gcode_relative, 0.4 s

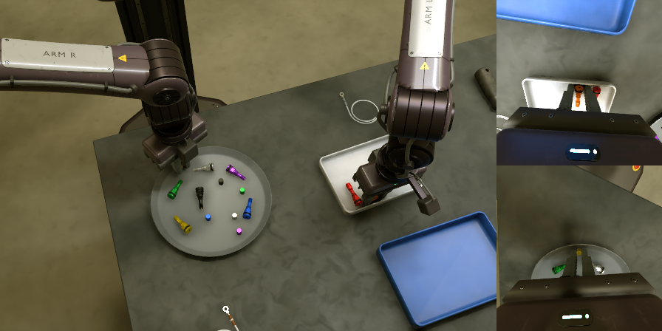R 377 -43 22, 0 0 -100, -42 91 0, 9. L 558 292 20, -5 0 -100, 4 -100 0, 21. Base. Camera 837 -70 824, -45 17 -88, 32 95 1

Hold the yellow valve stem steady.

T1 G91 G1 X0.0 Y-0.1 Z26.6 A0.7 B-0.1 C1.2 S0.0
T2 G91 G1 X-1.0 Y-3.5 Z29.8 A0.0 B0.0 C0.2 S20.6
